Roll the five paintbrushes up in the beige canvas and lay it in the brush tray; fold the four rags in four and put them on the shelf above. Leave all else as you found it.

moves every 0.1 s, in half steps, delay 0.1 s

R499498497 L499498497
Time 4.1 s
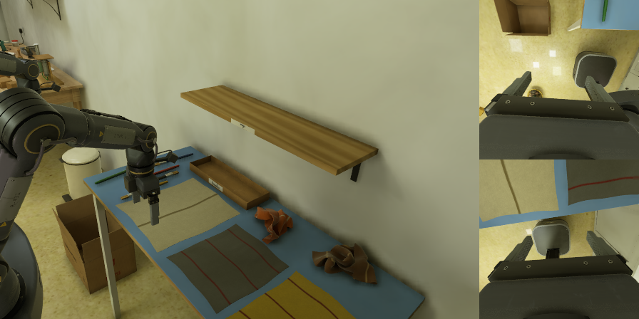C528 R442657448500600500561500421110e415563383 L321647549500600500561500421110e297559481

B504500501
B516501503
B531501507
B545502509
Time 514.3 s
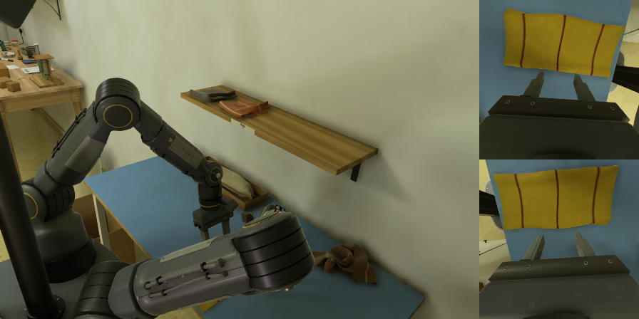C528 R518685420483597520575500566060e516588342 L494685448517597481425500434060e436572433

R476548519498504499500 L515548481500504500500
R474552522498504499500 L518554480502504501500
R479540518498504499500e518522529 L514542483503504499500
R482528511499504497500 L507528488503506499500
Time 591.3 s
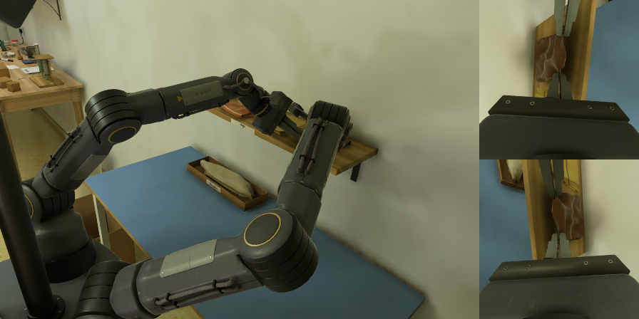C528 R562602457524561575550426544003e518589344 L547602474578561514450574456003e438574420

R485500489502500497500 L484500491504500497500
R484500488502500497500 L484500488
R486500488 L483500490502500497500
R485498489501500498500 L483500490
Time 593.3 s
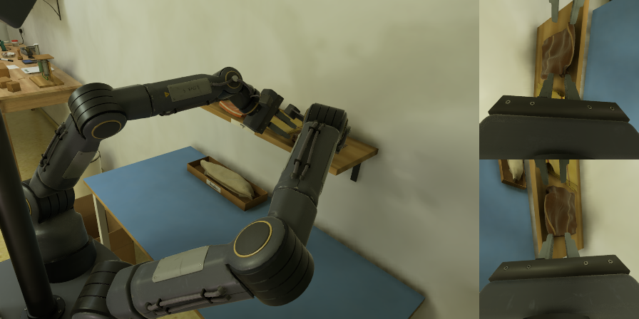C528 R559599450526558577548423542022e514587336 L540599472579559516452576457022e430569416

R484464454 L450462495e457476494
R489476471 L465474497
R494488490
hold
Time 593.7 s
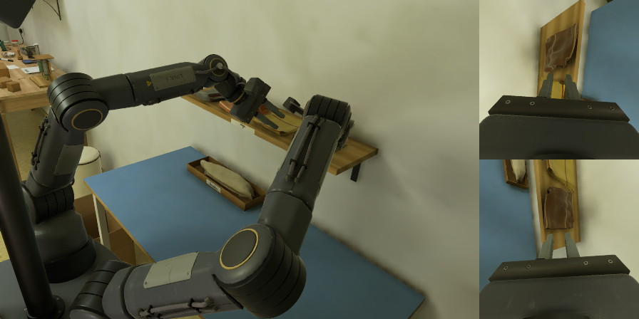C528 R557592442526558577548423542022e511586331 L531592471580559516452577457025e423565415

hold
hold
hold
R479492484500500500514 L476492486501500498511
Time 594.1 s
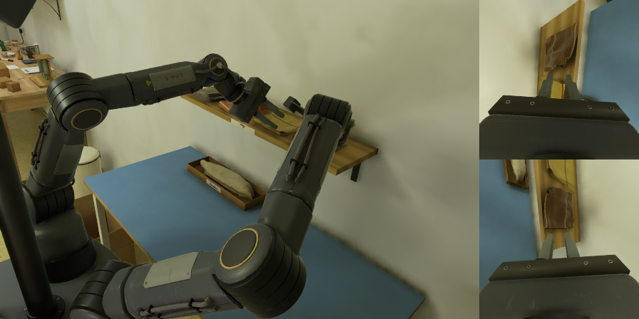C528 R557592442526558577548423542022e511586331 L531592472579559516452576457025e423565415

R460488469500500500526 L457486474500500500523
R452484459 L446484465500500500500
R454488463500500500538 L446490470500500500528
R457494467 L447496475
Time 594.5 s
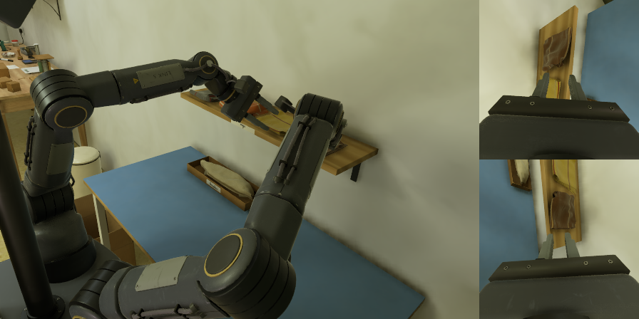C528 R551590437526558577548423542022e506583325 L525590467580559516452577457046e416562411

R458498469497500501535 L449496481500500500509
R460500469495500504500 L448498482497498505500
R460502469492502507514 L447502484495498509508
R460506469492502507500 L445506488494498510500e461492496
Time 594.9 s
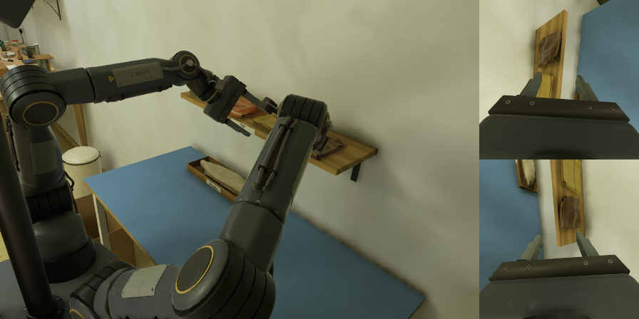C528 R543590430525560576549424543069e499582318 L514590462579560515451576457068e405560406

R461510471490502506509 L445510492494498510509e461490501
R463516472489502508500 L443516495494498510500e464494498
R465518473489502508508 L441520499494498510508
R465522473491502509500 L439522502494498510500
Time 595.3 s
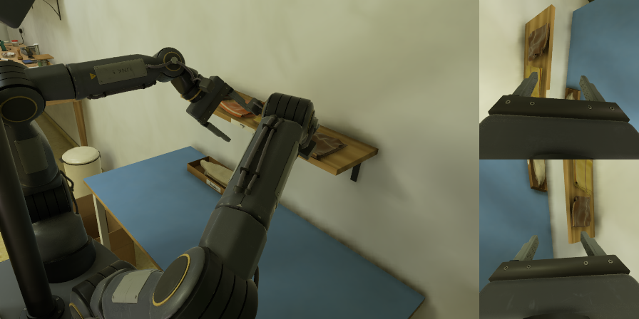C528 R535592423524566571554430547085e494581313 L503592460574566514447570453085e397558405

R464524475492502507508 L437526506494498510508
R464530475489502508500 L435530509494498510500
R467532477489500508509 L436532512493498512508
R469536478491500509500 L436536517493498512500
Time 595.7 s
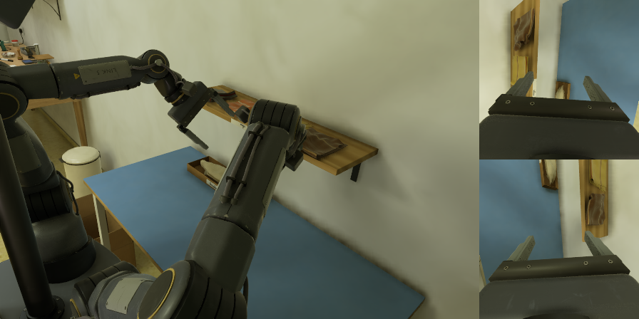C528 R529598417521572566558437551101e491582310 L490598461569572512442564449102e389558405

R472538480492502507500 L438538516494498510500
R481524489 L459524511
R490508497497500501500
hold
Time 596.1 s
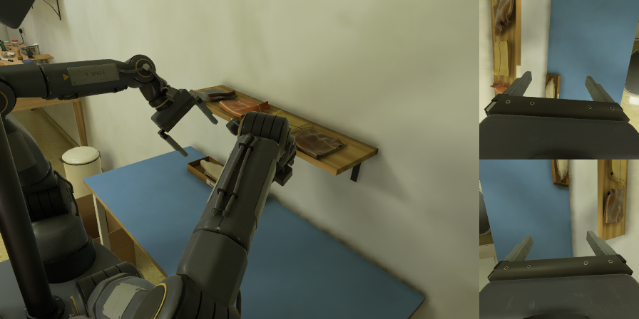C528 R524605414518577562561442554110e490584307 L479605464564577510439558446110e384557405

hold
hold
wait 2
R499498502
hold
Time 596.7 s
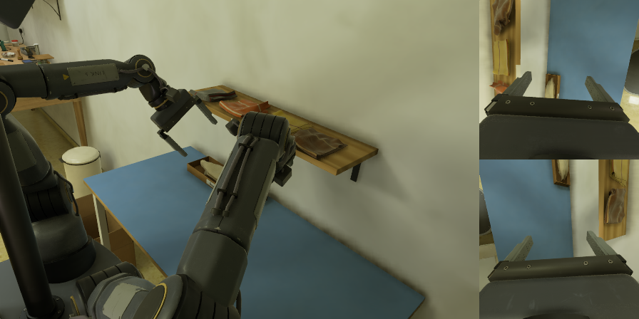C528 R523605413518577561561443554110e490584307 L479605464563577510439558446110e385557405

hold
hold
hold
hold
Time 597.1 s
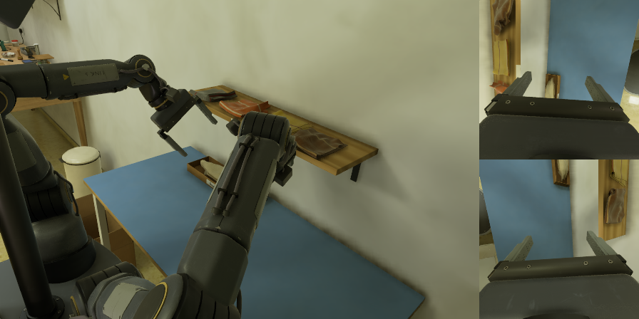C528 R524605414518577561561443554110e490584307 L479605464563577510439558446110e385557405

hold
hold
hold
hold
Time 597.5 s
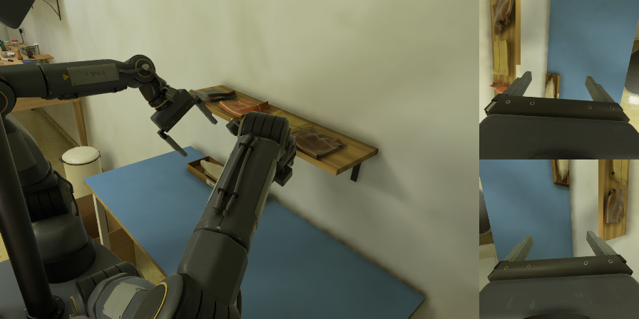C528 R524605414518577561561443554110e490584307 L479605464563577510439558446110e385557405

done
